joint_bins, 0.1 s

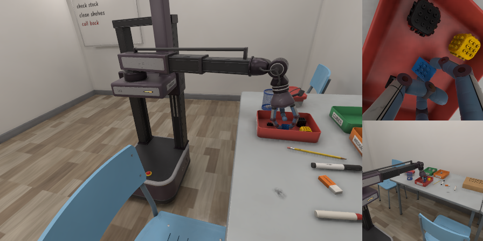R joints -76 163 193 -2 -75 77, 266 832 26, 10 24 -97, 99 -1 10, 33, tips 0 28 103, 20 11 148, -20 9 148. Torso joints 533. Camera 1057 650 455, -83 -31 -47, -31 95 -8

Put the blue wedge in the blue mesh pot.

128 128 128 128 128 128 32 128 128 128 128 128 128 128 128 128 128
